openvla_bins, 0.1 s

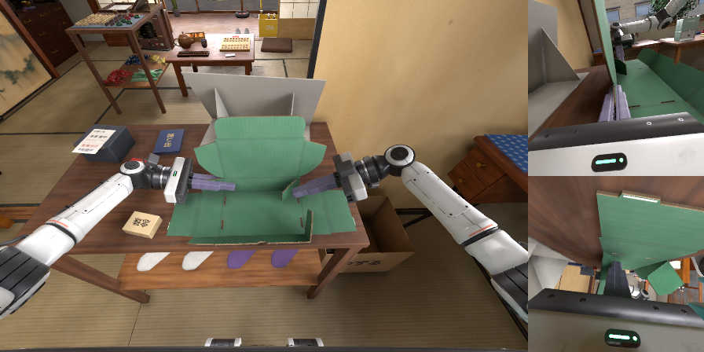R 95 46 591, -88 32 35, 2 76 -65, 0. L -96 25 606, 98 11 17, 2 77 -63, 3. Base. Head 0 50. Camera 1276, 0 -64 -77

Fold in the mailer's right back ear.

128 128 128 128 128 128 0 128 128 128 128 128 128 1 128 128 128 128 128
